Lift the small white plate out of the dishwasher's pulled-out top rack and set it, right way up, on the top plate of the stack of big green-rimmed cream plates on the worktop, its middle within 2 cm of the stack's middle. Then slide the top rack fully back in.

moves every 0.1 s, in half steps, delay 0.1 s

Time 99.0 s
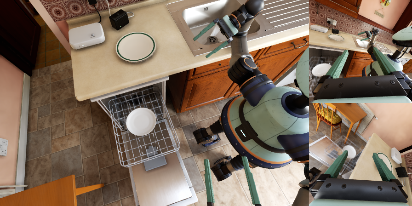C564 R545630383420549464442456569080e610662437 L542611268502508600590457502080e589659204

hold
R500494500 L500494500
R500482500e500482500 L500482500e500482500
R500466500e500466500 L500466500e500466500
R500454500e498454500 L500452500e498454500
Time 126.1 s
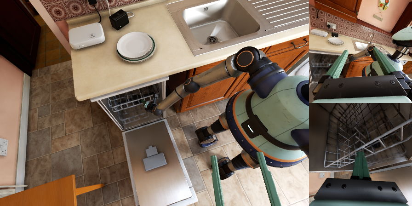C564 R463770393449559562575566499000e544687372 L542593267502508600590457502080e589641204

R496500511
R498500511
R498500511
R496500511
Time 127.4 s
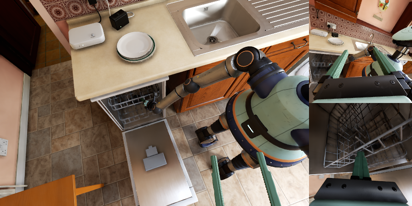C564 R462771396449559562575566499000e544686371 L542593268502508600590457502080e589641204

R508496478500500500506
R519492455500500500517
R528486431
R531480412500500500539
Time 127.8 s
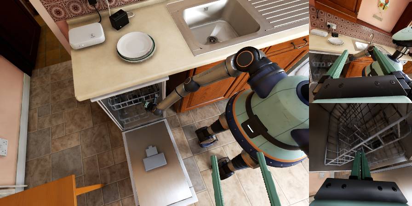C564 R464770391449559562575566499006e545687374 L542593268502508600590457502080e589641204

R529474404
R528470402500500500540
R526470409500500500537
R522472420500500500538
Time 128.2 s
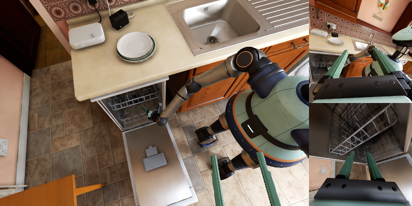C564 R471764371449560562575566499042e547689372 L542593268502508600590457501080e589641204

R516478439
R509488465
R503496485
R501500496
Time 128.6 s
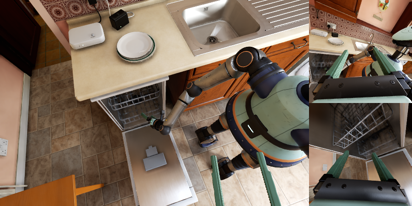C564 R474759357449560562575566499078e547689367 L542593268502508600590457501080e589641204

hold
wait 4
R500500502
hold
hold
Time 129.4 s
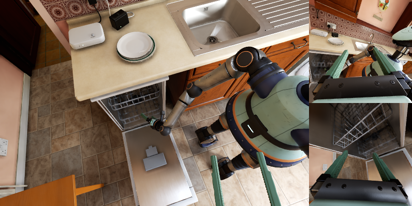C564 R475759357449560562575566499080e547689367 L542593268502508600590457502080e589641204

hold
hold
hold
hold
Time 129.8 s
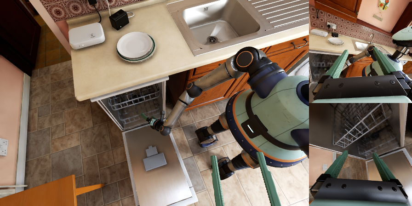C564 R475759357449560562575566499080e547689367 L542593268502508600590457502080e589641204

hold
hold
hold
hold
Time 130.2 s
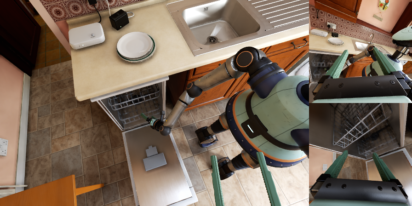C564 R475759357449560562575566499080e547689367 L542593268502508600590457502080e589641204

done
